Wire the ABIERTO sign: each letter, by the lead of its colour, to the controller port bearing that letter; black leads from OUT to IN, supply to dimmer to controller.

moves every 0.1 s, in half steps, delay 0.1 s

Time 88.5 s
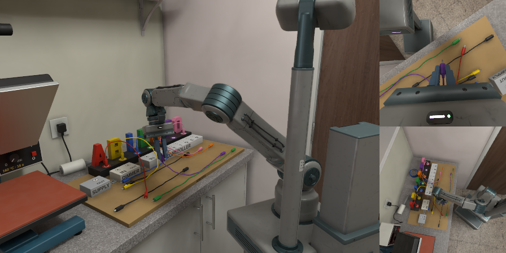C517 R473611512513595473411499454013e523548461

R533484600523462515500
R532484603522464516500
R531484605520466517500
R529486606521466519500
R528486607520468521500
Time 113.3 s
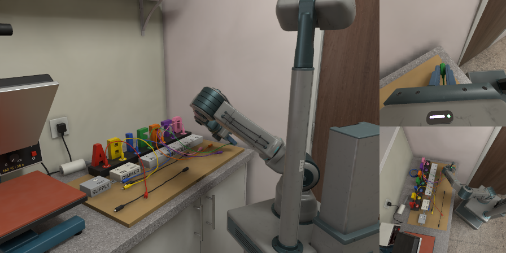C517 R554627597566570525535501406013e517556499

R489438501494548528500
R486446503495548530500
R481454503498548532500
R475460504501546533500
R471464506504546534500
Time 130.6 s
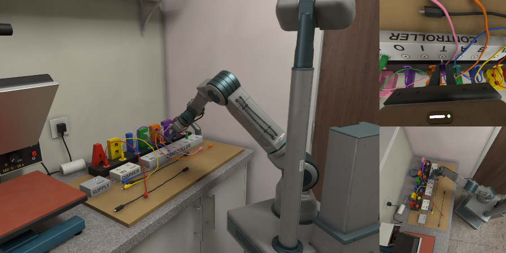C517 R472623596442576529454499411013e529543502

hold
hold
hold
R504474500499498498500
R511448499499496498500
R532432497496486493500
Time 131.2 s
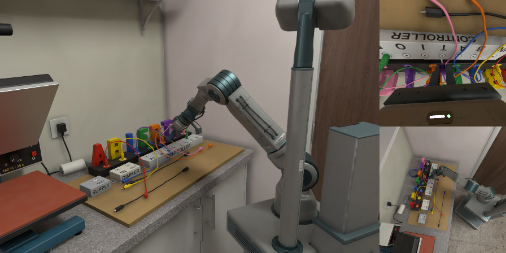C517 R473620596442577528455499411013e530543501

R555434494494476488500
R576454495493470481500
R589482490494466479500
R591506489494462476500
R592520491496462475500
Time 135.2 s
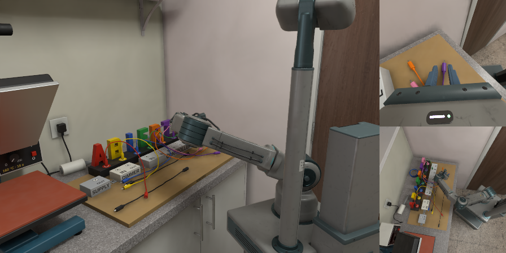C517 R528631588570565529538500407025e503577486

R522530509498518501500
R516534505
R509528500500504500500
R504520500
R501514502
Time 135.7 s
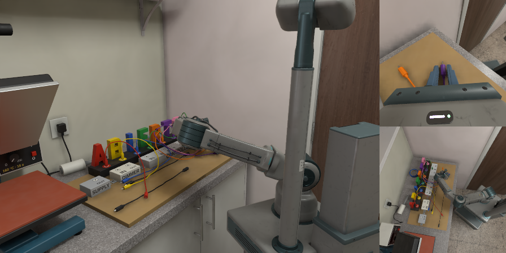C517 R533638590573566520527500404020e503581492

hold
hold
R500502500500500500480
hold
hold
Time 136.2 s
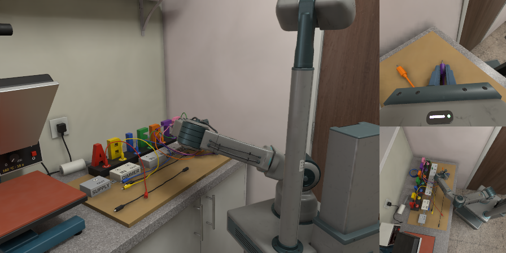C517 R533639590573565520526500404013e502582492

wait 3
R500478500498500501500
R499450498498504505500
R495424496497512515500
R491410496495520525500
R484412495494526532500
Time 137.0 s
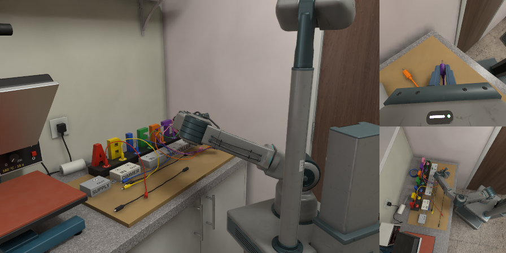C517 R532630589570569516523500403013e505575494

R478420491495530539500e542436535
R469434491498530544500
R460446491499528546500
R455454491499526547500
R449460492502526548500
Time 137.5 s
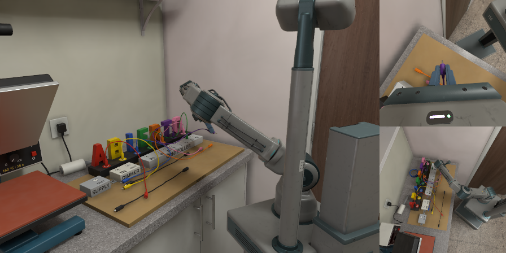C517 R525609587542591499497500400013e516558501

R444466495507524548500
R437470496509522549500
R432472499511522548500
R428472503513520547500
R422474510513518547500
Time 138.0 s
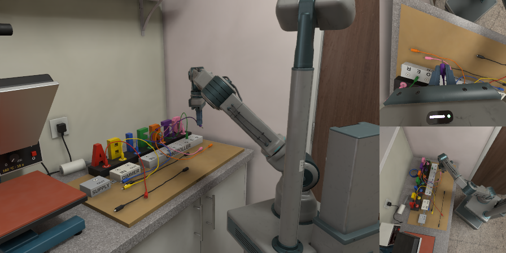C517 R509600586498600500475499403013e525546499

R416476516515518546500
R412476525518516545500
R405476533518514540500
R401480544516512537500
R401488553515510533500
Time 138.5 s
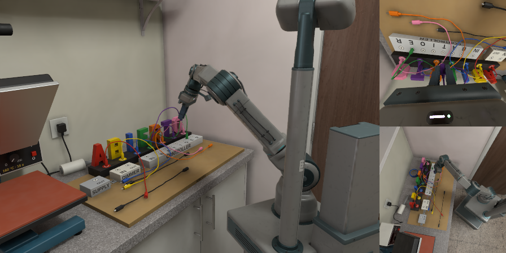C517 R485593591459590516460499408013e528542495

R408510554515506529500
R423540546511504521500
R457578526506502512500
R493604504
R518602486
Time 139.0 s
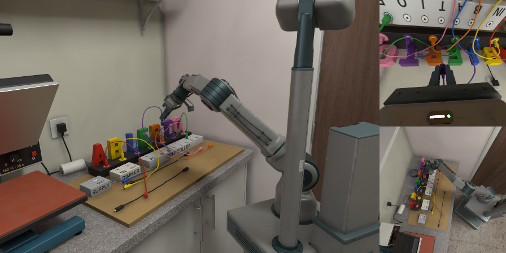C517 R464599603442576528455498411013e523550502

R529586478502500499500
R533566476
R531550477
R522534482
R515520490
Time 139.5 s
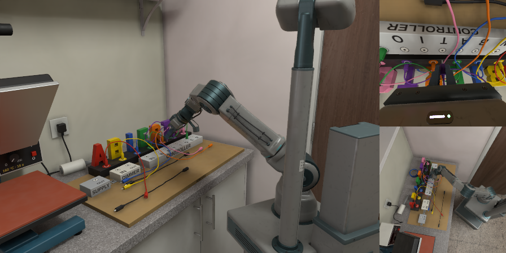C517 R470619598441576529454499411013e521551498

R509508495
R504502498
hold
R500500500
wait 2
R500502500
R498506501
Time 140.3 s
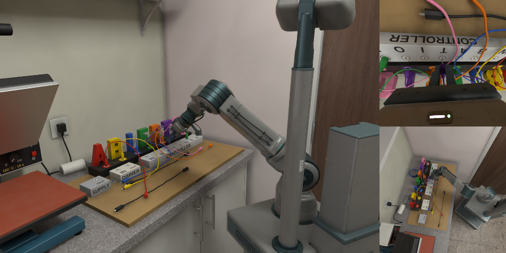C517 R473623596442576529454499411013e521550497

R498510501
R500510500
R502512499
R500514500
R498512501
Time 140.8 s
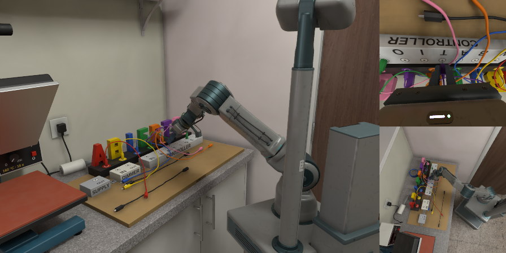C517 R473626596442576529454499411013e521551497

hold
hold
R498516501499500498500
R500526500
R500528500498500496500
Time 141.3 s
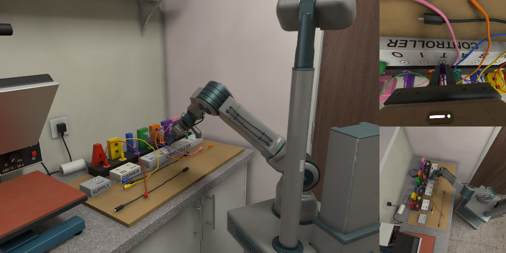C517 R473627596441576529454499411013e520552498

R500530500497500495500
R500532500496500493500
R500528500496500493500
hold
hold
R500518500497500495500
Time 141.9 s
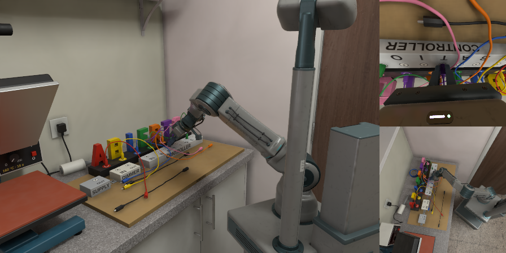C517 R473629596441576529454499411013e520552498

R498510501498500496500
R498504501499500498500
R498498501
hold
hold
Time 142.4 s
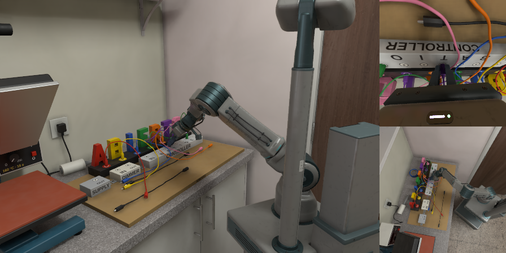C517 R473629596442576529454499411013e520552498

R498498501501500502510
R498498501501500502508
hold
hold
R504496498
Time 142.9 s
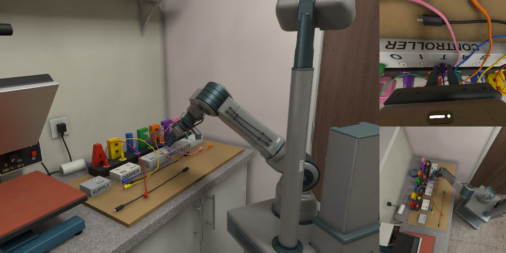C517 R472628596442576529454499411021e520552498

R513480491499500498500
R527460482
R539438462496504493500
R546426445493510486500
R539426426486518478500
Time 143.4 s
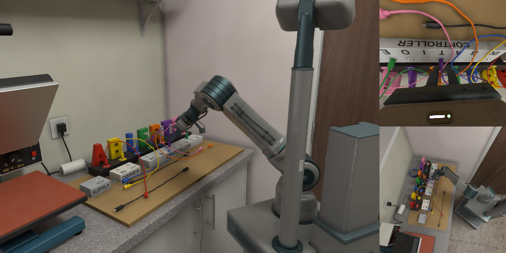C517 R479618590445579529453499412021e524546492

R526438415481524472500e503494413
R510454410478526466500
R497466407475528464500
R490476406471528465500
R485484404469528466500
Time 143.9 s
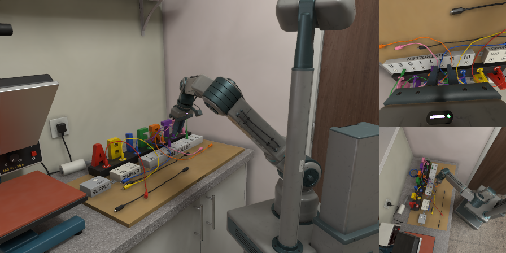C517 R483605569471593522436499423021e525545472

R479492405468530469500
R474496405467530470503
R472500405464528473500
R472504405462528474500
R470510405461528477500e484516522
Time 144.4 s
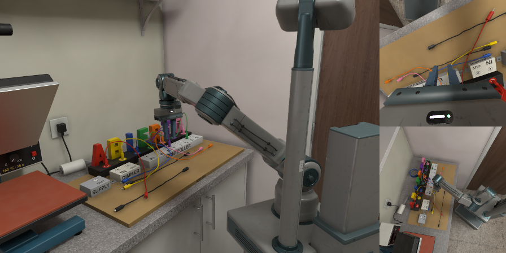C517 R477603541503600493417499445024e519552469

R466516407460528480500e497498529
R465520410460528482500e507484537
R465524410459528485500e508486538
R463532409459528485500e498504526
R462542412460528487500
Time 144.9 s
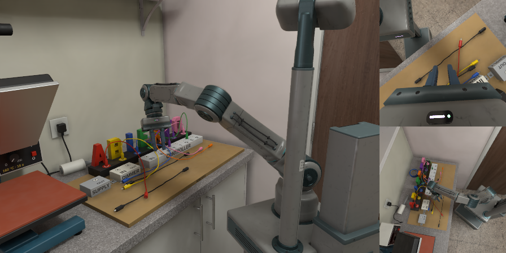C517 R468608517514588456405499468024e518551476

R463556418460526491500
R465564428463524494500
R471566443469520496500
R476562458477516498500
R484552472486512498500
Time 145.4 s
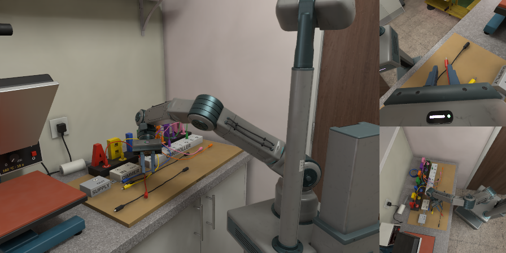C517 R460621499509570429401500488024e513559478

R490538485491506500500
R496520493
hold
hold
hold
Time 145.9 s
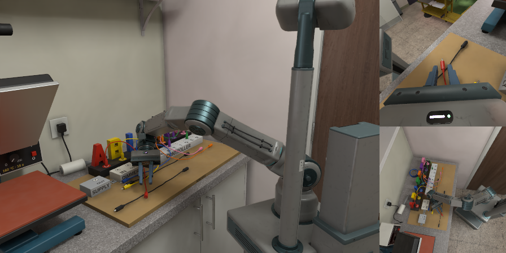C517 R457630495505564423400500493024e510563478

hold
R503506487500498500496
R506514472500494500500
R505524470500494500500
R503530479500496500500
R502530490
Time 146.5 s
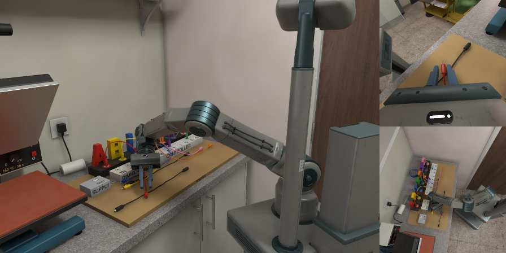C517 R458633490507564423400500490020e510564475

R503522496
R502512499
R500506500
R500504500502498499480
hold
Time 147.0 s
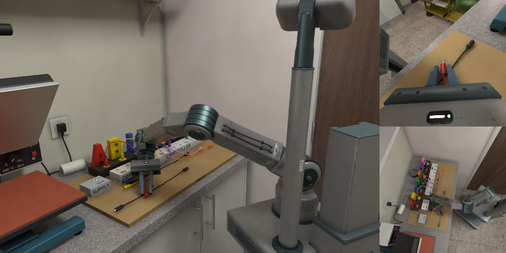C517 R458637489507564423401499490020e509566474

hold
hold
hold
hold
R503480501
R505454504504496500500
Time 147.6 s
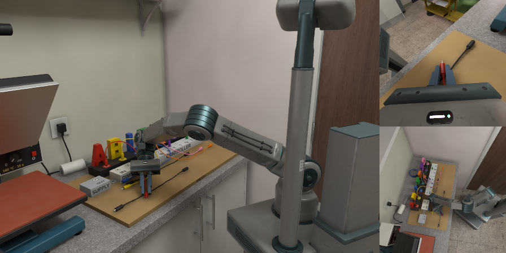C517 R458637489508564424401500489013e509566474

R509424513514490502500e526458494
R512410523524482503500e533450490
R517412538533478508500
R521424550539476510500
R523436562539476511500
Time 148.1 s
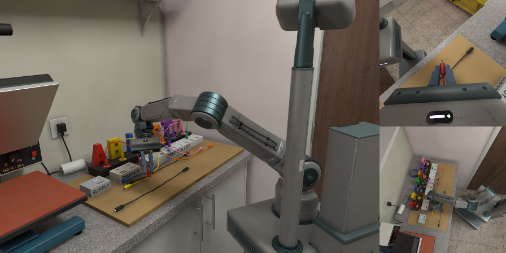C517 R461617495514579440403499475013e515556472

R524448573540476513500
R527456583541478515500
R527462587540480518500
R526468590539480518500
R524472596539482518500
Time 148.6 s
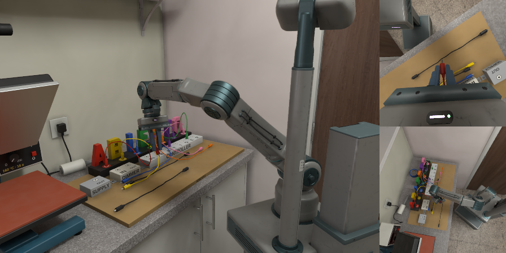C517 R467605514511596473410499457013e523547468

R521476599540484520500
R521476599539484523500
R520476600537486524500
R516478602535486525500
R510478603536486527500
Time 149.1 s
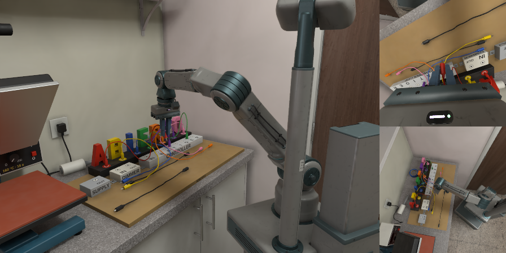C517 R473597543491599512418499443013e530540465

R505478603536488527500
R495476601534488527500
R484480600535490529500
R474496594532492528500
R468520582527494527500
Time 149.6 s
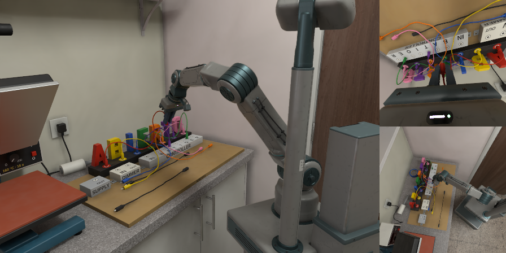C517 R472592571464585540425500434013e536535470

R474564551515496517500
R489598522506498508500
R492604511
R491592518
R491574522
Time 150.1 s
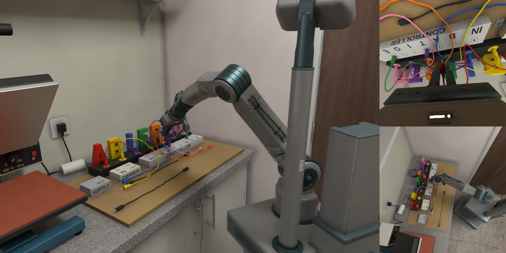C517 R468609581455576547427499432013e533536479

R492556520
R494536514
R495524512e494508519
R496512506e499504512
Re500500504
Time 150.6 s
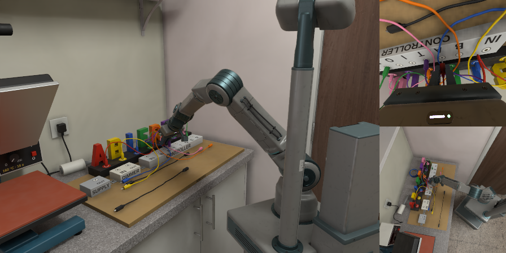C517 R466623586455576547427499432013e528541487

hold
hold
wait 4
R502500499
R504502498499502498500
R502506499
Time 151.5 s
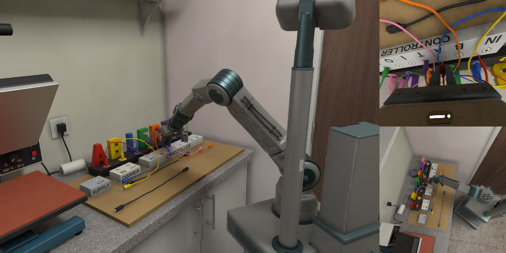C517 R466623586455576547427499432013e529541488

R500510500
R501514502
R503514501
R502510499
hold
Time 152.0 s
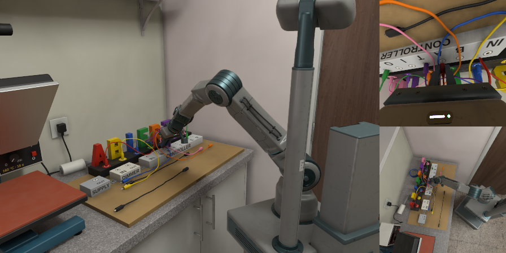C517 R466625586456576547426499432013e528541488

hold
R500516500496500497500
R502522499e487514502
R502526499496498497500e483518497
R502530499
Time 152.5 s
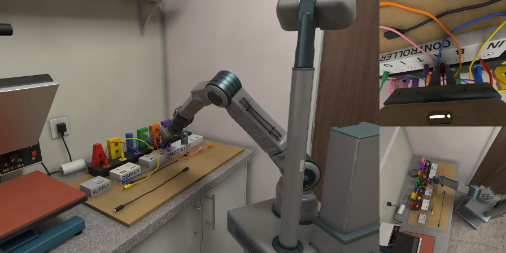C517 R466627586456576547426498432013e527542488

R502530499495500494500
R502528499
hold
hold
R500518500495500496500
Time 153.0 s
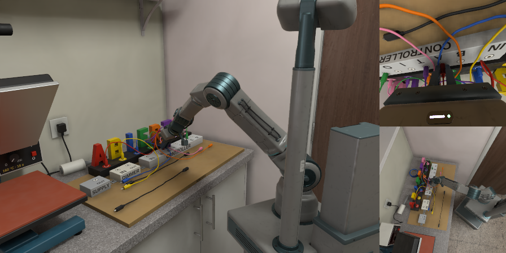C517 R466628586455577546427498432013e526543488

R500510500498500496500
R500504500499500498500
R500498500500500500500
hold
hold
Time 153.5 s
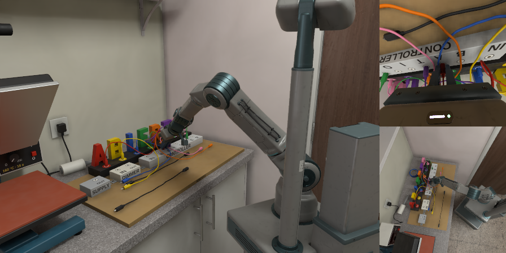C517 R466628586456577546427499432013e526543487

R500498500500500500510
R500498500500500500508
hold
hold
R506490495
R517472485500498500500
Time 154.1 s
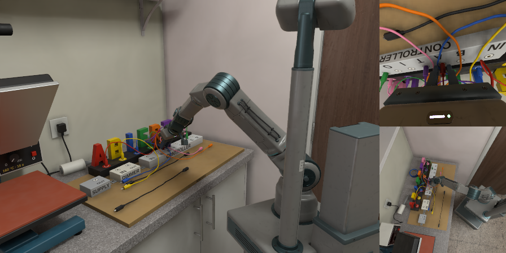C517 R466628586456577546427499432021e526543487

R531450473496494497500
R544432464492488493500
R552428465488478486500
R556436474483468480500
R555450485480462474500
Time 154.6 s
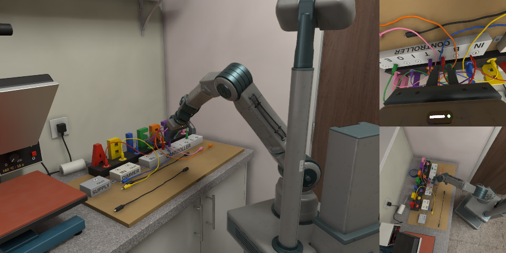C517 R473616579455580540431499427021e536535482

R551462494483460471500
R546472501484458468500
R539480507485458467500
R535488511487458466500
R533490512490458467500
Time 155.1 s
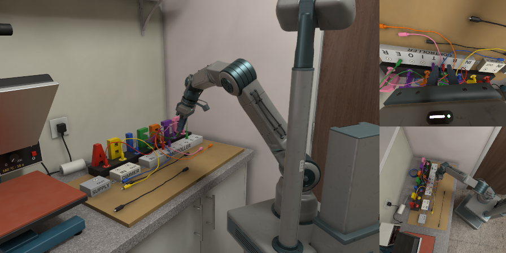C517 R488604577471595510466500406021e539533491

R532494515493458465500
R531496518496458466500
R528500519498458465503
R526502520502458465500
R526504520505458466500
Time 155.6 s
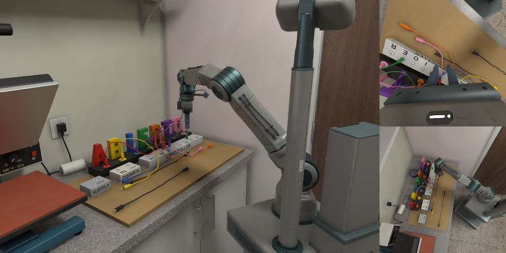C517 R496602581501600499505499400021e532541501

R526506520508458467500
R525510523510458468500
R522514525513458469500e483510484
R522518525518458469500e485506476
R522524525519460470500
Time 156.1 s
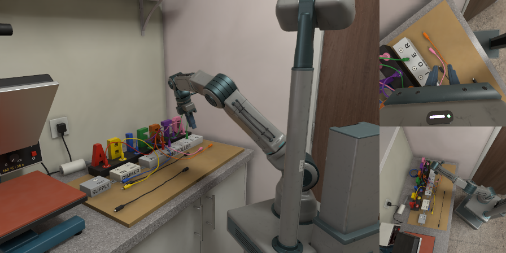C517 R502604587527596511540500408024e526546501

R519530524521460471500
R518536527522458473500
R515544526524458477500
R514554527525460478500
R510560524523466484500
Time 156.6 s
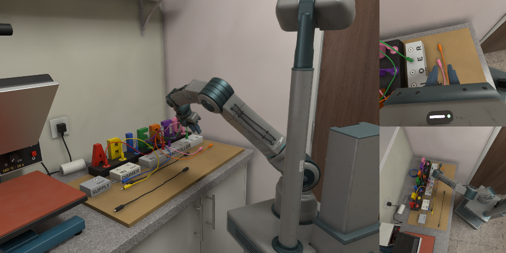C517 R508614595540580545575500433024e522548490

R506562520519474488500
R503554514516480492500
R501542511511486495500
R503526505505492497500
R501512502
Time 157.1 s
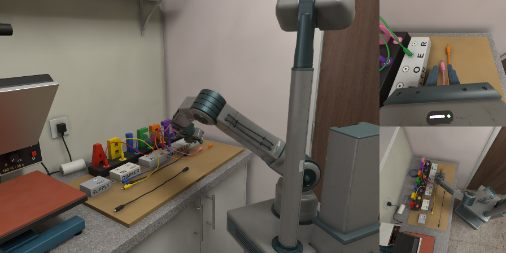C517 R510629599535566566588500452024e515556483

R500502500
hold
hold
hold
R506508512500498500496
R513518525501496502500
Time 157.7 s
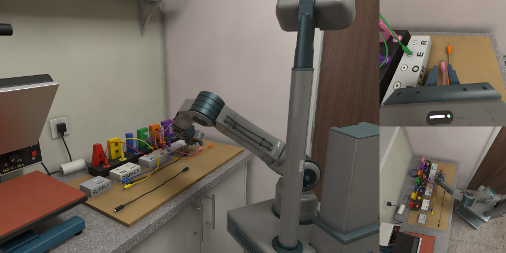C517 R510630600535565567589501454024e514557483

R514528527501496502500
R509532518500496500500
R505530509
R502524504
R500514500
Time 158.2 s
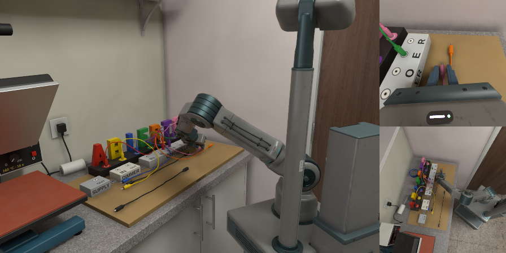C517 R512637605533565568590501456020e512560488

hold
R500506500498500501500
R500506500498500501480
hold
R500504500
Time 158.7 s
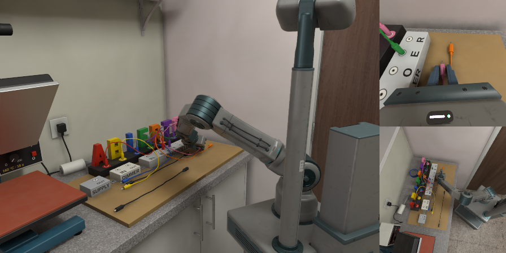C517 R512638605533565568590501456019e512561488

hold
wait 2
R500480500498504501500
R500454500495510503500
R502434499488524508500
R502432499483536511500
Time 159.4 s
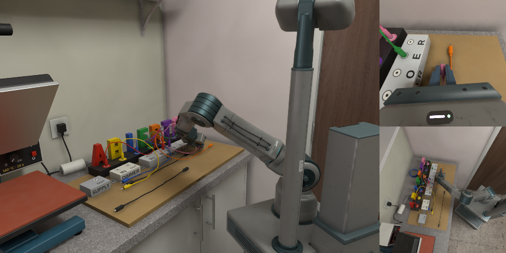C517 R512634605534567566588501453013e514558489

R499440498479544515500
R498450496478546518500
R501458497478546523500
R498466496480546526500
R498470496481546528500
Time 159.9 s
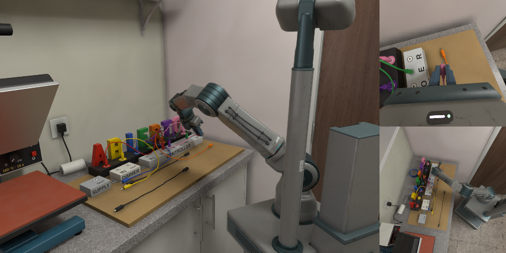C517 R512619604543583537564501423013e520553503

R498472496481544530500
R495474496485542532500e520500544
R494474496487542536500e522496534
R491478496490540537500
R493478499493540539500
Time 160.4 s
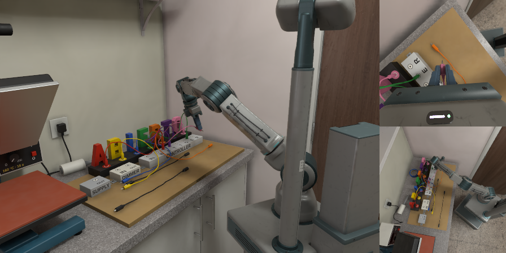C517 R511611603528595510531501405013e526553516

R490478498494538541500e528476506
R487478500497536542500e521478496
R484480504501536542500
R480480506504536543500
R473478509507536544500
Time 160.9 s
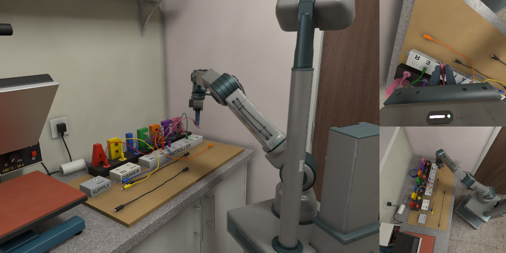C517 R508605603492600500496500400013e533546517

R465478515511534544500
R456480524513530543500
R447488534515528542500
R440516542515522537500
R439546540514516531500e472522507
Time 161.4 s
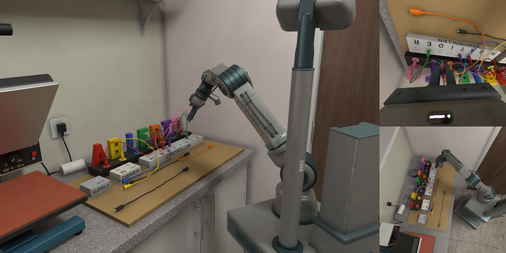C517 R497599609453586518462499407013e539539512

R456570529510510520500e465532511
R479582515507504510500e472530512
R496574505e473530509
R500560500e470530507
R499542498e477524503
